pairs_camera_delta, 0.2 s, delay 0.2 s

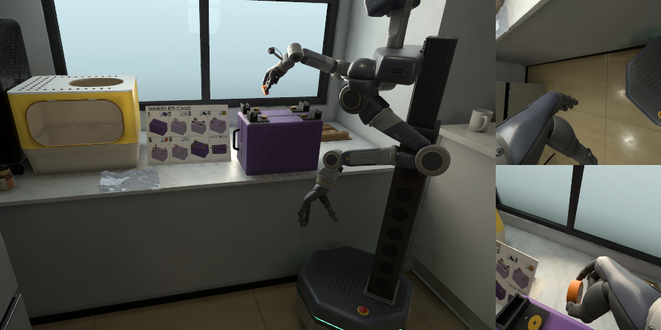R 88 -391 1717, -42 86 28, -26 -41 87, 27, tips 16 17 124, 15 74 125, 6 45 63, -10 42 56, -22 41 51. L 263 203 1244, 22 97 -5, 81 -21 -55, 96, tips 15 12 123, 21 -106 124, 4 -106 125, -13 -107 122, -28 -104 102. Base. Camera 1392, 3 -91 -41

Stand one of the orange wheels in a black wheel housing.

R: position x=-75 y=+26 z=-67 rotation rx=-3.7 ry=-4.8 rz=+13.7 grip=-15 thumb thumb_x=+1 thumb_y=+18 thumb_z=-4 index index_x=+2 index_y=-18 index_z=-3 middle middle_x=+0 middle_y=+0 middle_z=+0 ring ring_x=+0 ring_y=+0 ring_z=+1 little little_x=+0 little_y=+0 little_z=+0 | L: position x=+0 y=+0 z=+0 | base forward=+0 left=+0 turn_left=+0.0
